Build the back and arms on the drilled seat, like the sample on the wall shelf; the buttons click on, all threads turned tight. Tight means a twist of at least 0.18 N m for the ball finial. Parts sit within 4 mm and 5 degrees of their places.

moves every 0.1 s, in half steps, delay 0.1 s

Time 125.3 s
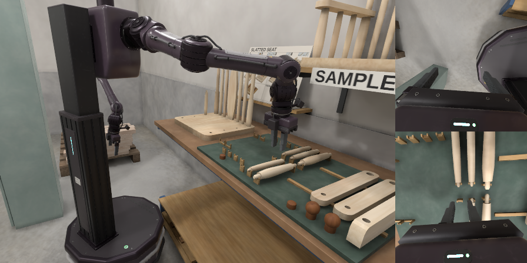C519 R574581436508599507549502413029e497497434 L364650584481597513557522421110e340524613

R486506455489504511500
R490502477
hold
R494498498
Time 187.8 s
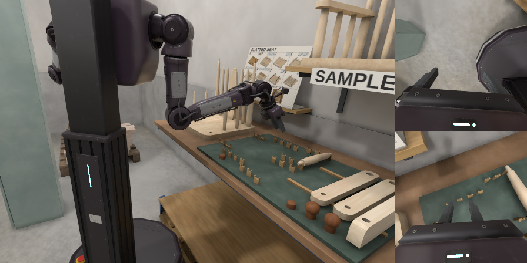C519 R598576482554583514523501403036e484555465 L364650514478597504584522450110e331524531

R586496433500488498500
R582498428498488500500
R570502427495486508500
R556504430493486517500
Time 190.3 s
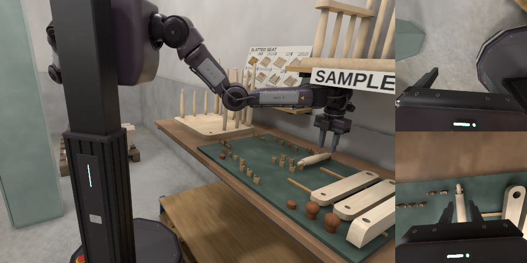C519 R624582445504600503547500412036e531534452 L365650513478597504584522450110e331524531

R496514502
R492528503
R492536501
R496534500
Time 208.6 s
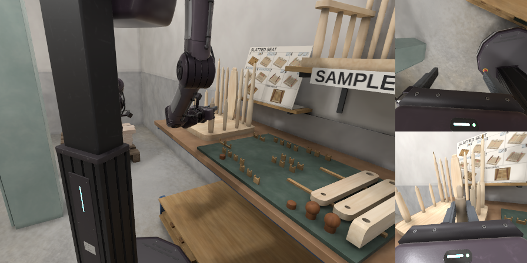C519 R519559516554495584584500446023e495510406 L397604490479597509571521433110e369478514

hold
hold
hold
hold
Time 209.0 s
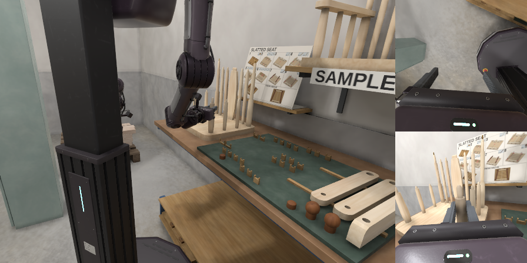C519 R519559516554494584584500446034e495510406 L397604490479597509571521433110e369478514

hold
hold
hold
R495496488
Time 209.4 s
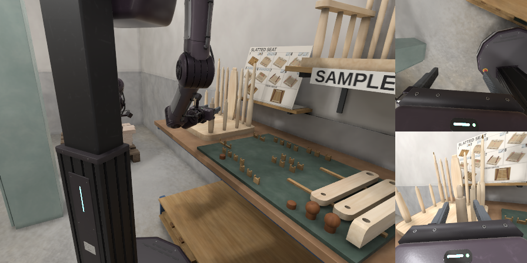C519 R519559516554494584584501446058e495510407 L397604490479597509571521433110e369478514

R482496469
R474496452498500500500
R472494444498502500500
R482498444494504502500
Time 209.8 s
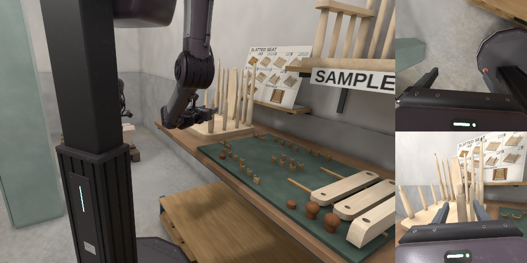C519 R514558508555495584584500445058e494509399 L398604490479597509571521433110e369478514

R500504452490506505500
R521508460487510509500
R537514461481514511500
R547518460477516512500
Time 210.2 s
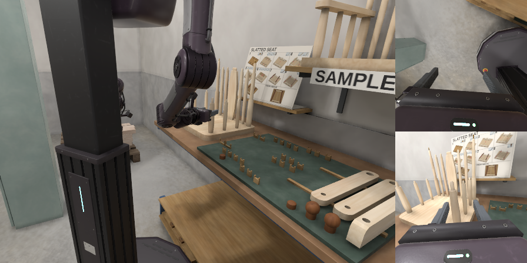C519 R517560498560508579580498439058e495507390 L397604490479597509571521433110e369478514

R554518456475518516500
R558518454474520518500
R560518451476522518500e520490474
R562516449476522520500
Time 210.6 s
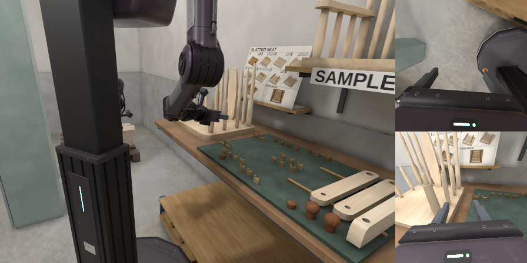C519 R529565489569530566570496429058e499505382 L398604490479597509571521433110e369478514

R566512449476520520500
R569510445478520520500
R571508441478522522500
R575506440480522522500
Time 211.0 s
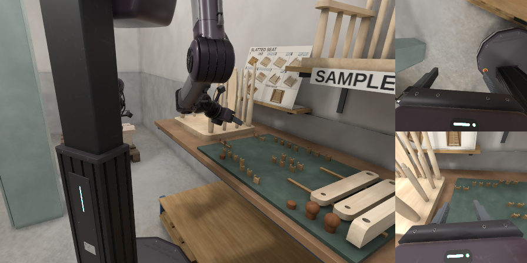C519 R544567477571552548559493420058e504502376 L398604490479597509571521433110e369478514

R579504440480522522500
R581502438482522525500e536480475
R583498436484520525500
R584498432484520523500
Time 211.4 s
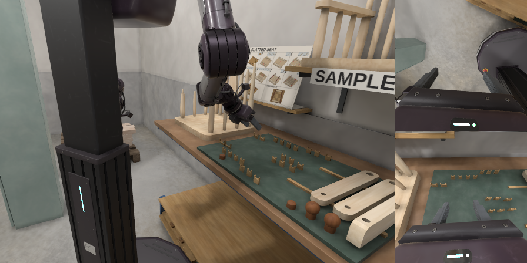C519 R562568464566569529547491412058e511497370 L398604490479597509571521433110e369478514

R582500430486518523500
R576502428490514519500
R570506421495510516500
R565510417497506514500
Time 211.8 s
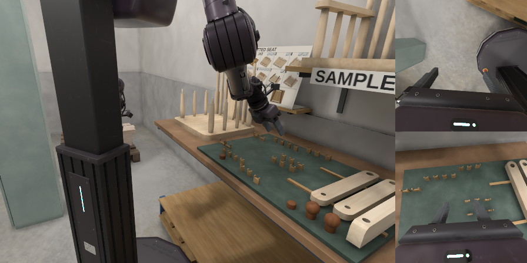C519 R579568448557580516538491408058e509493364 L398604490479597509571522433110e369478514

R561514415497504512500
R557518414499500510500
R553520414501498508500
R551522412502496504500
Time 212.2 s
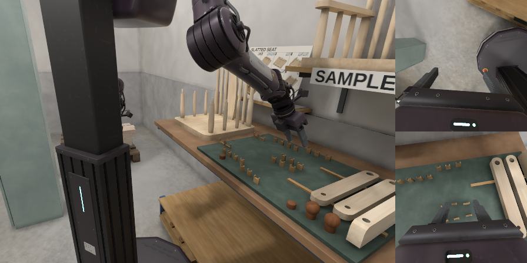C519 R592572429551585515538493408058e504493362 L398604490479597509571522433110e369478514

R547524409502496502500
R545524409504494502500e519482483
R543524411506492502500e525480484
R539524413506492500500e525482488
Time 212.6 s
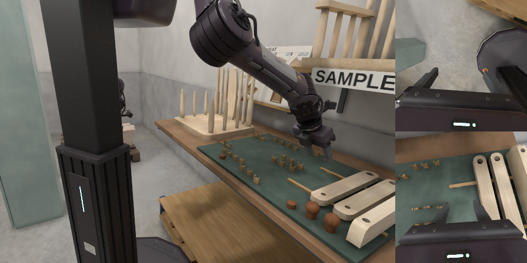C519 R602578409549585519542497409058e507489359 L398604490479597509571522433110e369478514

R534524420506492498500
R527520434504494498500
R520512451504494498500
R510506471
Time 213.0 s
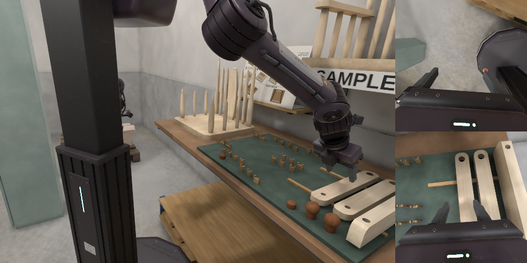C519 R608583395548584525547500412058e512487357 L398604490479597509571522433110e369478514

R501502486
hold
hold
R498498500
hold
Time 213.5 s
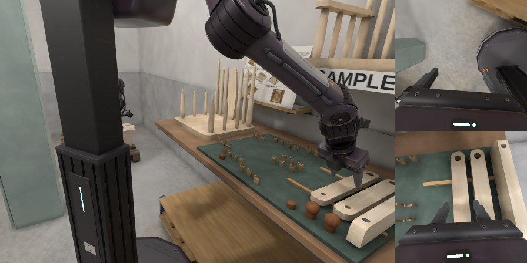C519 R609583393548584526547500412058e512487357 L398604490479597509571522433110e369478514

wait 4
R498498502
hold
hold
hold
R506510502
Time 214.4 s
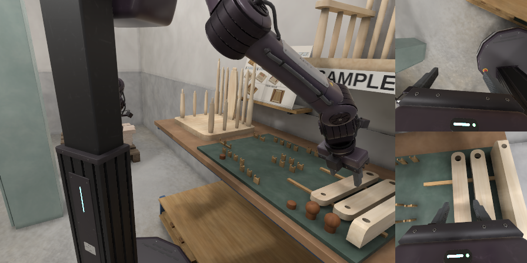C519 R609583393548584526547500412058e512487357 L398604490479597509571522433110e369478514

R513522507
R517528509
R517528509
R513526509
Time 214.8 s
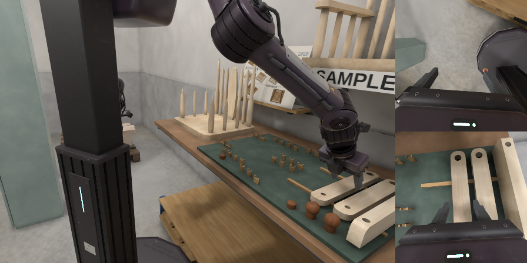C519 R612588395548584526547500412058e518489362 L398604490479597509571522433110e369478514

R511520507
R504512502
R500502500500500500500
hold
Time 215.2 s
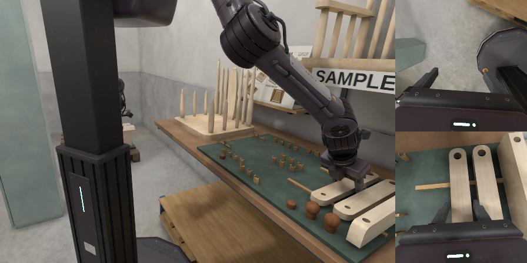C519 R615593396548584526547500412058e520491365 L398604490479597509571522433110e369478514

hold
R496498500500500500460
R498498500500500500460
R498498498500500500460
hold
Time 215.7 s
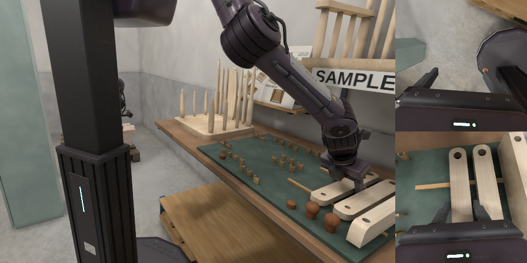C519 R615592396548584526547500412045e520491365 L398604490479597509571522433110e369478514

R498498500500500500460
R498498500500500500490
R498494500500500500490
R498476500500500500490
R498454500
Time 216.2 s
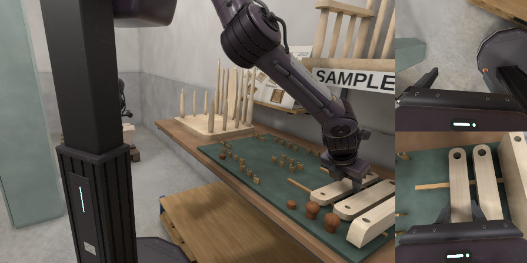C519 R614592396548584526547500412045e520490364 L398604490479597509571522433110e369478514

R498440506502500498500
R497436514502502496500
R500442530505504492500
R500450548507504489500
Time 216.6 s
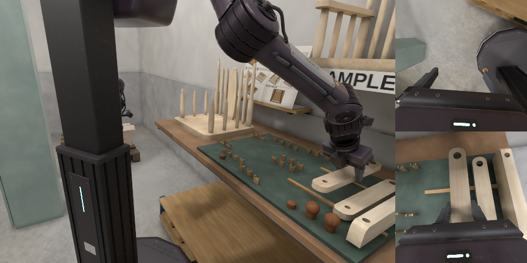C519 R615579399550583526546500411045e515488359 L398604490479597509571522433110e369478514

R493452566507502485500
R484446579510502481500
R473442584512500477500
R469440586512498475500
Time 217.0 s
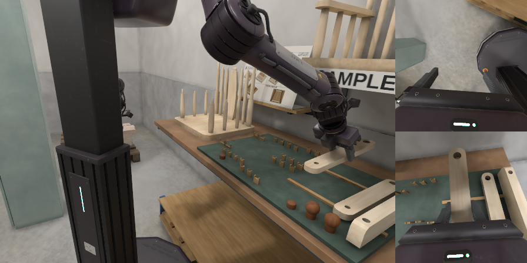C519 R613569414560574530544500410045e506490360 L398604490479597509571522433110e369478514

R470444576512500475500
R475450562512502475500e461512509
R483462543510502477500e471510508
R488476523505502484500
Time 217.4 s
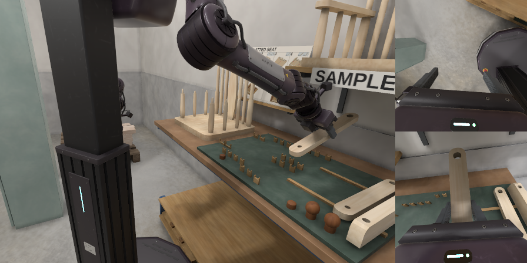C519 R607557430573559535544499410045e498493362 L398604490479597509571521433110e369478514

R493488509503500492500
hold
hold
hold
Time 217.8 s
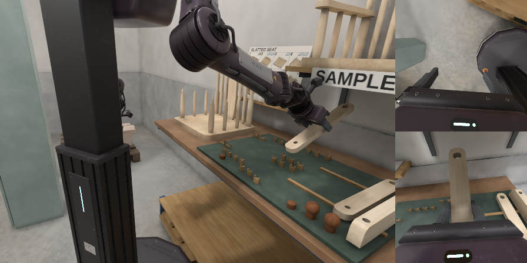C519 R606555432576555536544498410045e496493362 L398604490479597509571522433110e369478514

hold
B501503502
B503512507
B507525515
B510537523
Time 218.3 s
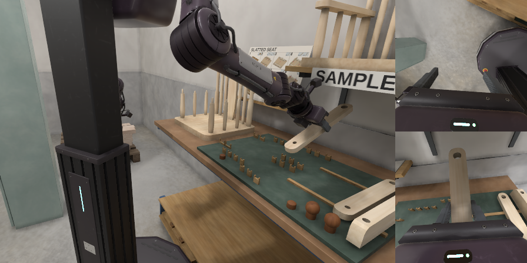C519 R605556435575555537545499411045e494493367 L395604491479597509572522434110e363478516

B513547529
B514553533
B515557535
B514557536
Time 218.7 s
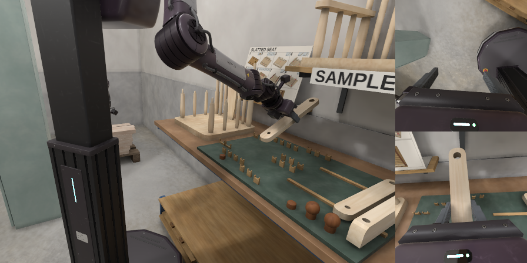C519 R584555466571555543553498415045e480493387 L370604502478597507578521441110e336478523

R502498494 B514554534
B512547530
B510539524
B507528518
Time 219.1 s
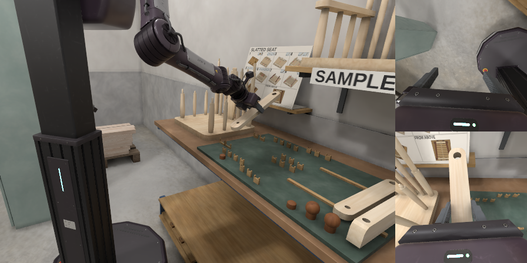C519 R560555495567555550561498421045e466493405 L344604509478597505583521448110e310478527

B504515510
hold
hold
hold
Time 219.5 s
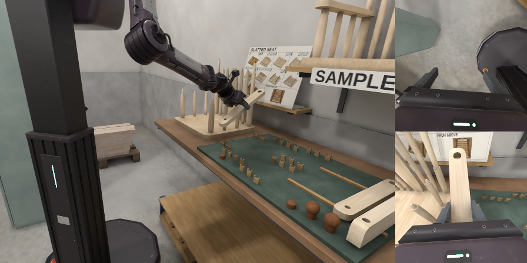C519 R554555502566555552563498422045e463493409 L338604511478597504584521451110e305478528

R498498500
hold
hold
hold
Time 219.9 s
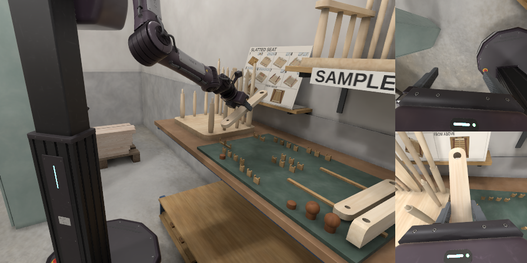C519 R555555502565555552563498422045e464493409 L338604511478597504584522451110e305478527

hold
hold
R486484503498500502500
R469466512496500506500
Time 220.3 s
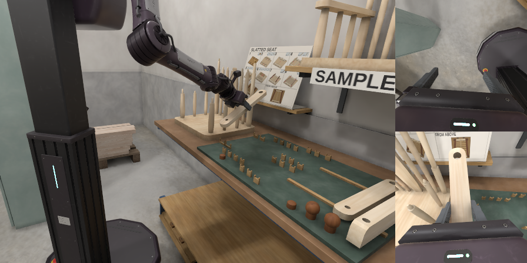C519 R554555502565555552563498422045e463493408 L338604511478597504584522451110e305478528

R452450522493502507500
R443438530493502507500
R437432537491502509500
R439430541491500509500
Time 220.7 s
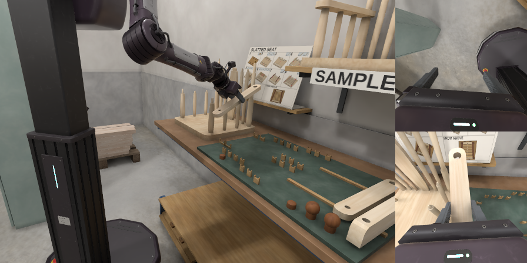C519 R544544507562562548562498422045e460493407 L338604511478597504584522451110e305478528

R442430546493500509500
R444432552493500507500
R447434558493500507500e545516536
R451436562493500507500e569514544
